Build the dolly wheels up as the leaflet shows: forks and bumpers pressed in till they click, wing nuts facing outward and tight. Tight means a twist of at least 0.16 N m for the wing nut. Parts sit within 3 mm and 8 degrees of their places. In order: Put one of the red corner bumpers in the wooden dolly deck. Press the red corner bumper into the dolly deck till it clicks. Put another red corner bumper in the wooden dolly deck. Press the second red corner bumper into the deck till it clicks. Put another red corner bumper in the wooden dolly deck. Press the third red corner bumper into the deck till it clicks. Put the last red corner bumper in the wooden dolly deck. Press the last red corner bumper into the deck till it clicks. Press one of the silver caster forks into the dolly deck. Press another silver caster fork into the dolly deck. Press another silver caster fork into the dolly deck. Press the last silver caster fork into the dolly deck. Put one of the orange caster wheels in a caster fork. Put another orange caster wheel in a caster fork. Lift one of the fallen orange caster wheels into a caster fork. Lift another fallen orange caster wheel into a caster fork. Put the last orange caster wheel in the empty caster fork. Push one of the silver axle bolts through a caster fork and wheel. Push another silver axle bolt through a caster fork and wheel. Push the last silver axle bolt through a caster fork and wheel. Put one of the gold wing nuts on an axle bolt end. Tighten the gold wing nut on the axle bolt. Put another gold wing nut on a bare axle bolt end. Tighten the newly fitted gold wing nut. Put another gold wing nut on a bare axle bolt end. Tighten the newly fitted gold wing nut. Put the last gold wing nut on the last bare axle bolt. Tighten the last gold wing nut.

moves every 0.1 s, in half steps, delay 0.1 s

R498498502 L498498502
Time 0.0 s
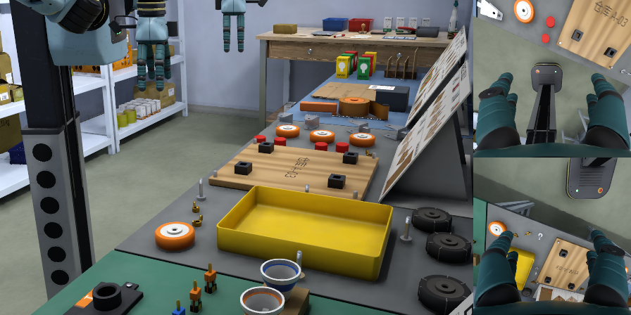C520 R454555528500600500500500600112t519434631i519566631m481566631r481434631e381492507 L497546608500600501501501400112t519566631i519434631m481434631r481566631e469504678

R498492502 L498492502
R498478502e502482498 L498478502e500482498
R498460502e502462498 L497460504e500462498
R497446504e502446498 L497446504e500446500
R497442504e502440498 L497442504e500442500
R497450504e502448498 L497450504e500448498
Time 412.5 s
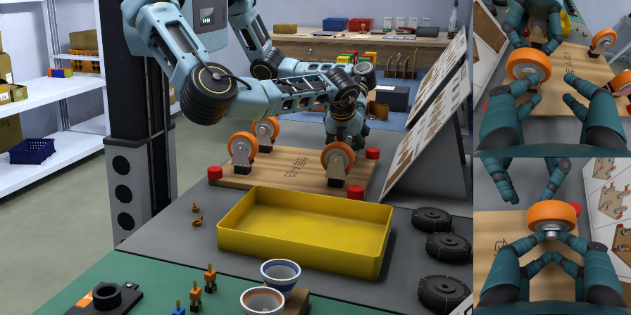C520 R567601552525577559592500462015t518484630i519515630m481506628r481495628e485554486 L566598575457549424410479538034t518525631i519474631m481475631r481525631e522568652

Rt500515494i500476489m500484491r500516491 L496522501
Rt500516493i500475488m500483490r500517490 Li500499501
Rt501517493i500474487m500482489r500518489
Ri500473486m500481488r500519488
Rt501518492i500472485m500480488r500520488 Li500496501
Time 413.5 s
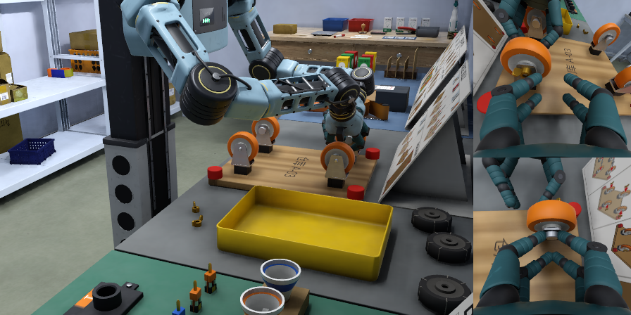C520 R567601552525577559592500462014t518485630i519515630m481505628r481495628e485554486 L566601575456549424410479539031t518525631i519478631m481475631r481525631e522568652

Rt500503499i500495498m500496498r500504498 L498486502
Rt500498500i500502500m500502500r500498500 L498474500i500493501
R498498500t500496500i500503500m500504500r500497500 L505468497i500493501
R496498497t500497500i500503500 L511470494
L517480492
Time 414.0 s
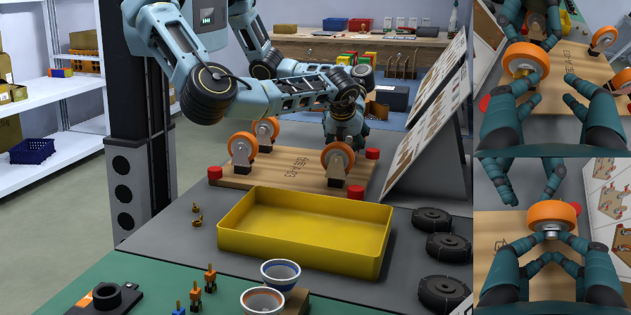C520 R567601552525577559592500462018t518482630i519517630m481508628r481493628e485554486 L566599575456549424410479538035t518525631i519473632m481475631r481525631e522568653

Rr500499500 L520488491i500497500
Rt500502500 L522496489i500502499
Rt500501501m500506502r500492502 L524502489i500504499
Rm500508502r500491502 L522510491
Rt500499500m500508502r500491502 L517516492
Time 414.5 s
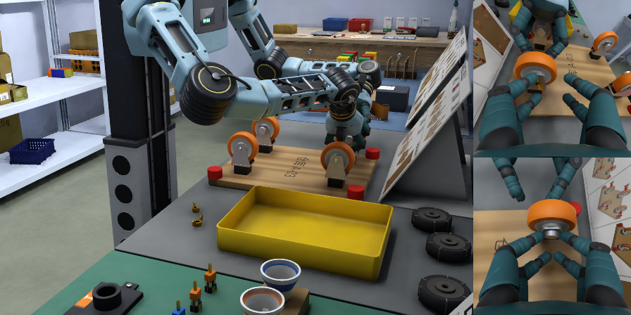C520 R567601552525577559592500462021t518482631i519519630m481511629r481489629e485554485 L571597573456549425410479539035t518525631i519473631m481475631r481525631e526567649

Rt500499500i500501501m500506502 L509520495
Rr500496501 L503520496
hold
L498504500
Rm500501500 L498492500
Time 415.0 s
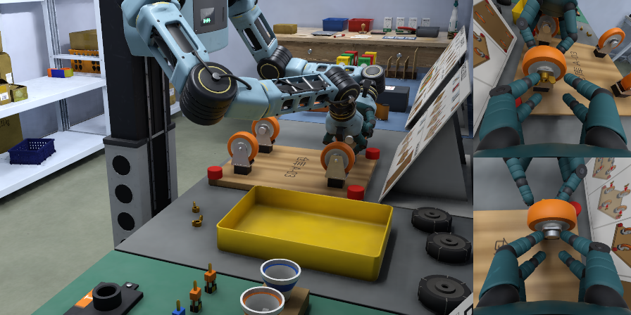C520 R567601552525577559592500462023t518481631i519520631m481518631r481482631e485554485 L572600572456549424410479539034t518525631i519475631m481475631r481525631e528567647

L496482501
L489476504
L481476507
L474482510
L474490510
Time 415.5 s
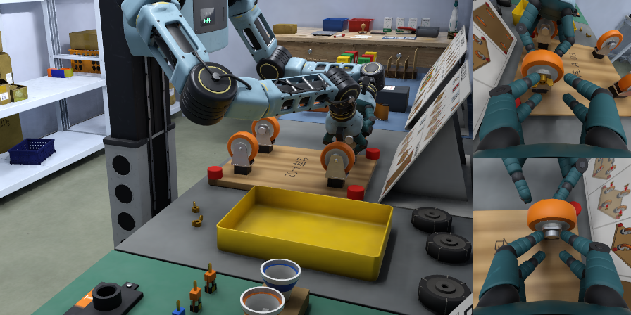C520 R567601552525577559592500462023t518481631i519520631m481519631r481481631e485554485 L572597573456549425410479538034t518525631i519475631m481475631r481525631e527567649

L476498509
L481502507
hold
hold
hold
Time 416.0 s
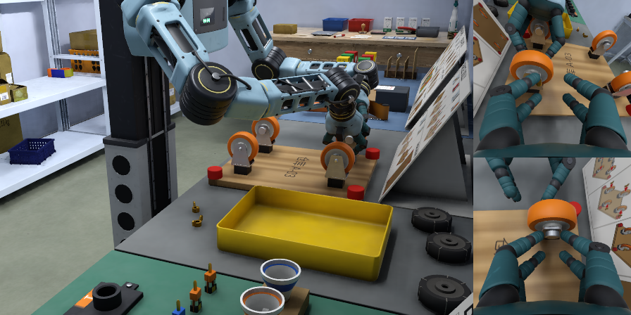C520 R567601552525577559592500462023t518481631i519520631m481519631r481481631e485554485 L568597575456549424410479538034t518525631i519475631m481475631r481525631e523568652

hold
Rt500504500i500495500m500495500r500504500
hold
Rt500504500i500495500m500495500r500504500
Rt501500500i500500499m500495500r500504500
Ri500500499m500495500r500504500
Rm500495500r500504500
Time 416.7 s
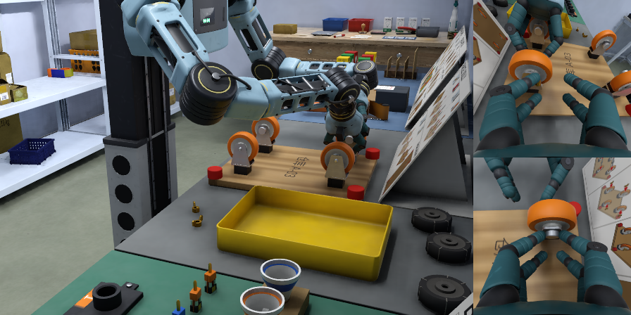C520 R567601552525577559592500462018t518483631i519518632m481514631r481485631e485554485 L567597575456549425410479538034t518525631i519475631m481475631r481525631e523568652

Rm500495500r500504500
Rm500495500r500504500
Rt499500500m500495500r500504500
Rm500495500r500504500
Rm500497500r500504500
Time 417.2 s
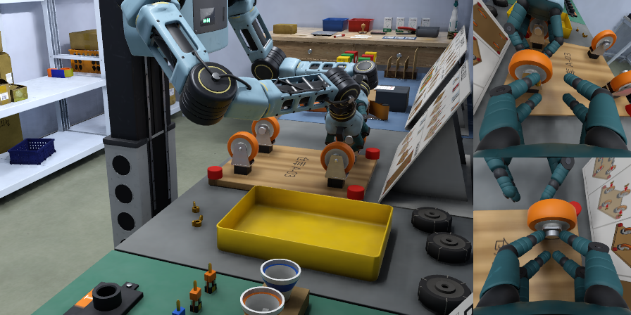C520 R567601552525577559592500462019t519483631i519518631m481507631r481491631e485554485 L567597575456549424410479538034t518525631i519475631m481475631r481525631e523568652

Rr500505500
Rt500509497i500487495m500487493r500512494
Rt500521490i500470485m500471480r500528481
Rt500530482i500458471m500460464r500539466
Rt500528483
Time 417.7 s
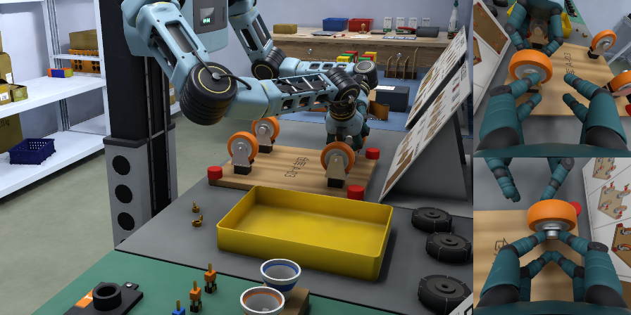C520 R567601552525577559592500462014t518485630i519516630m481504631r481494630e485554485 L567597575456549424410479538034t518525631i519475631m481475631r481525631e523568652

Rt500522488i500466479m500466474r500532476
Rt500516493i500474487m500474483r500525484
Rt500512495i500479490m500479487r500519488
Rt500516493i500474487m500474483r500524484
Rt500518492i500472485m500472481r500527482
Rt500516493i500474487m500474483r500524484
Rt500518492i500472485m500472481r500527482
Rt500512496i500480491m500479488r500519489
Rt500515494i500476488m500475484r500523486
Rt500516493i500475487r500524485
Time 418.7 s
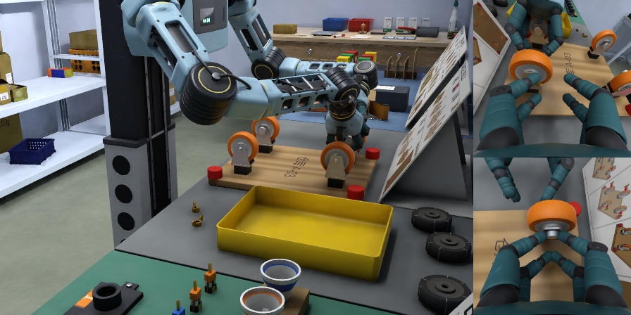C520 R567601552525577559592500462014t518485630i519515630m481504630r481494630e485554485 L567597575456549424410479538034t518525631i519475631m481475631r481525631e523568652

Rt500514494i500478490m500478486r500521488
Rt500517492i500474486m500473482r500525483
Rt500520491i500469483m500469478r500529480
Rt500516493i500475487m500474483r500524485
Rt500515494i500476488m500475484r500523486
Rt500519492i500471485m500471481r500527482
Rt500520491i500469483m500469478r500529480
Rt500524487i500464477m500465472r500534474
Rt500527485i500461473m500462467r500537469 L494504501
Rt500528484i500459471m500461465r500538467 L488512502
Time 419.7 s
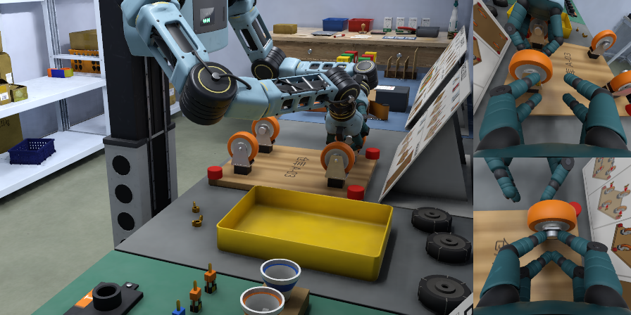C520 R567601552525577559592500462013t518486630i519515630m481504630r481494630e485554485 L567597575456549424410479538034t518525631i519475631m481475631r481525631e523568652

L487516504
L490520502
L491522503
L494524501i500501500
L496518499
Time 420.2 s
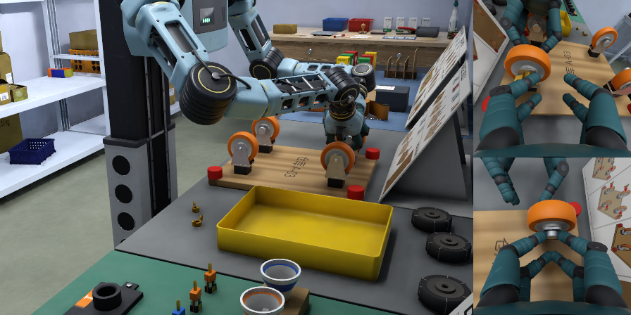C520 R567601552525577559592499462013t518486630i519515630m481504630r481495630e485554485 L566599575456548424410479538033t518525631i519475631m481475631r481525631e522568652

hold
L498508500i500497501
Li500496501
Li500495501
hold
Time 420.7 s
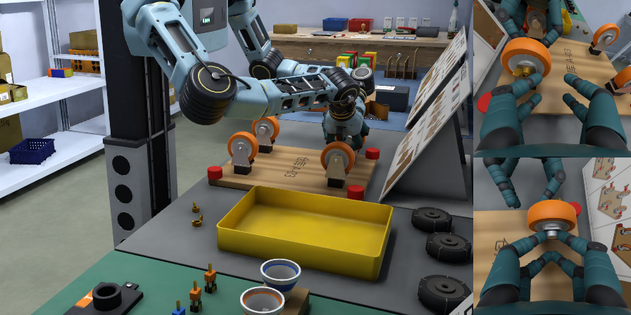C520 R567601552525577559592500462013t518486630i519515630m481504630r481495630e485554485 L566601575456548424410479539031t518525631i519478630m481475631r481525631e522568652

Li500494501
Li500494502
L498500500i500493502
R498500500505500509500 L498492500
R498500500509500522500 L496482499i500493501
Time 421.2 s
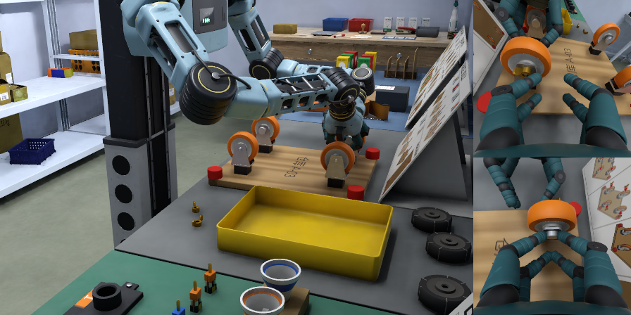C520 R567601552525577559592500462013t518486630i519515630m481504630r481495630e485554485 L566601575456549424410479539031t518525631i519477631m481475631r481525631e522568652

R498500500514500530500 L498474498i500493501
R498500500515500537500 L503470496
R498502500514500539500 L505478497i500495501
R496502499514500539500
R496502499516500539500 Li500498500
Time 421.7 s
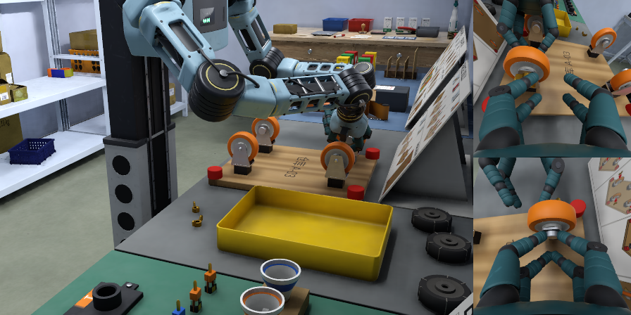C520 R567601552511575565591519462013t518486630i519515630m481504630r481495630e489553489 L566598575456549424410479538037t518525631i519472632m481475631r481525631e522568652

R496504499516500539500 Li500499500
R496504501516498541500 Li500501500
R494506501514498541500
R494506501514498541500 Li500503499
R491506503514500541500t502530482i500462473 Li500503499
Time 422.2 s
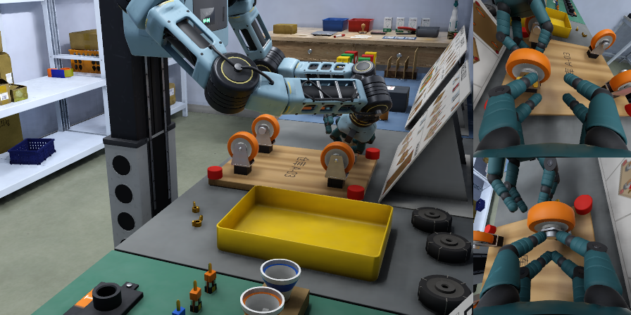C520 R567600552494568573583544466013t517484631i519513629m481504630r481495630e496550495 L567597575456549424410479538037t518525631i519471632m481475631r481525631e522568652

R490506502511500534500 Li500503499
hold
R487504504504498513500
Ri500468478
hold
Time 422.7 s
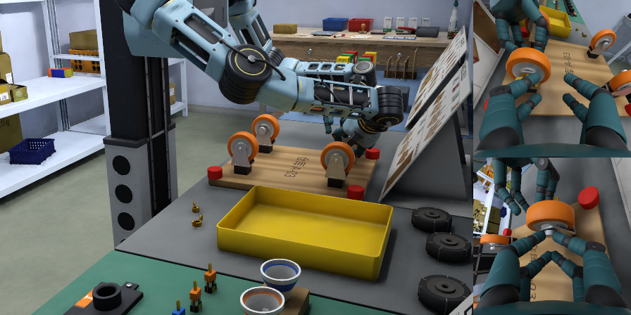C520 R567600551482561577574560469009t518483631i519508626m481504630r481495630e502547502 L566597575456549425410479538034t518525631i519474631m481475631r481525631e522568652

hold
hold
hold
hold
hold
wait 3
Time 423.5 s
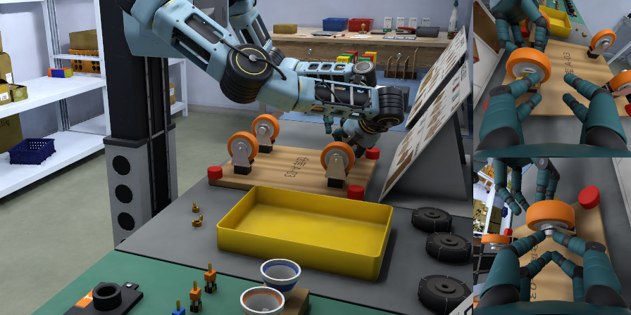C520 R567600551482561577573561469009t518483631i519508626m481504630r481495630e502547502 L567597575456549425410479538034t518525631i519475631m481475631r481525631e522568652

hold
Rt500523489i501476486m500470478r500529479
Rt500507497i500493497m500490495r500510495
Rt500499500i500501500m500501500r500499500
Rt500496500i500503500m500503500r500497500
Rt500494500i500506501m500506500r500494500
Rt500492500i500513504m500515500r500488500
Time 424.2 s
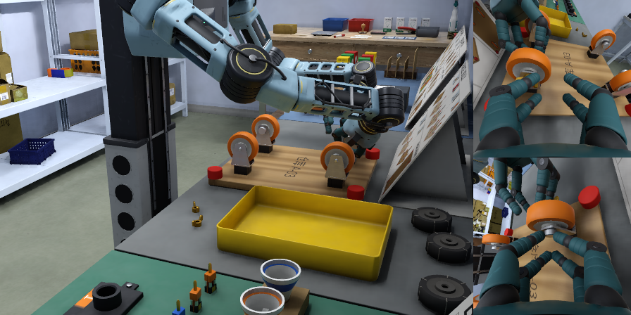C520 R566600551482561577573561470012t518482631i519510626m481506631r481492630e502547502 L567597575456549425410479538034t518525631i519475631m481475631r481525631e522568652

Rt500495500i500517505r500488501
R497498504t500501500i500518505
hold
R498498502i500513503r500497500
R498498500498500498500i500508502m500501500
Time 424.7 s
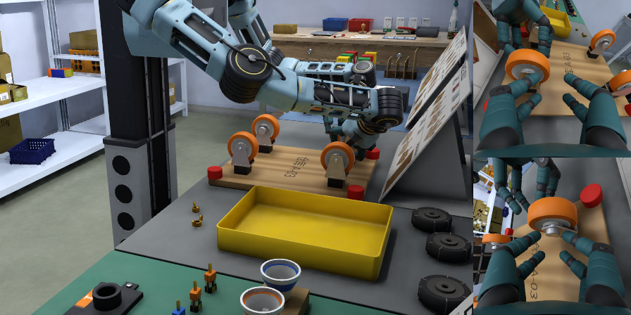C520 R566601552481560577573561470033t518478631i519527631m481521631r481480631e503547503 L566597575456549425410479538034t518525631i519475631m481475631r481525631e522568652

R496498497494500485500i500495500
R495498495488500472500i500491499
R495498495484500461500i500491499
R494498497482500457500i500494499e453516446
R496498499483500455500
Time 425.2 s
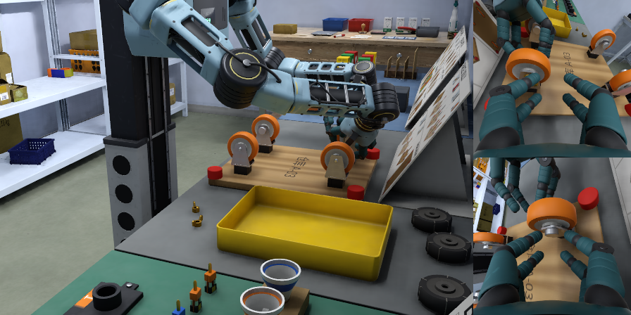C520 R566601552488566574579551467030t518478631i519525632m481521631r481478631e498550498 L567597575456549424410479538034t518525631i519475631m481475631r481525631e522568652

R496498501483500453500
R496498501483500453500
R496496501483500455500
R496496499483500455500
R496498501483498455500
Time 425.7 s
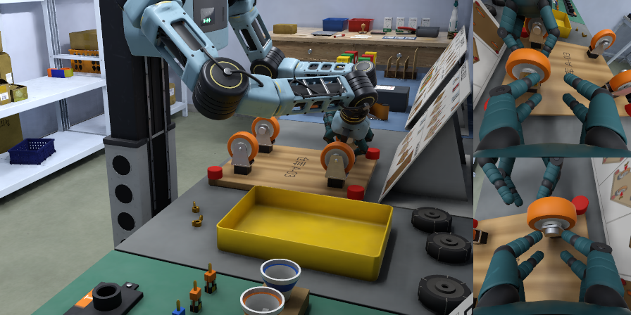C520 R566601551512576564591517462027t518478631i519522631m481521631r481478631e488553487 L566597575456549424410479538034t518525631i519475631m481475631r481525631e522568652

R498498502484498455500
R496498501484498457500
R496498499484500459500
R496498499484500459500
R498498502484500459500
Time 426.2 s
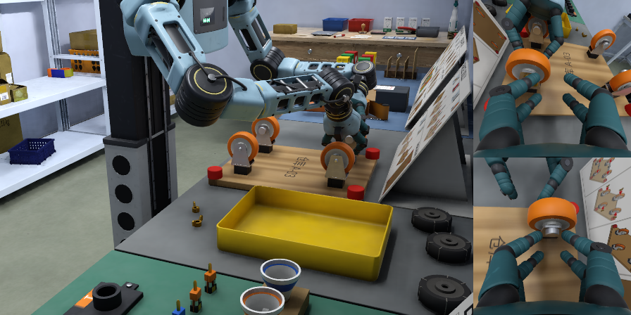C520 R567601551532576556592489462027t518478631i519522631m481521631r481478631e482554484 L566597575456549424410479538034t518525631i519475631m481475631r481525631e522568652

R498498502485500463500e474506488
R497498504490500474500
R499498504
R499498504499500494500
hold
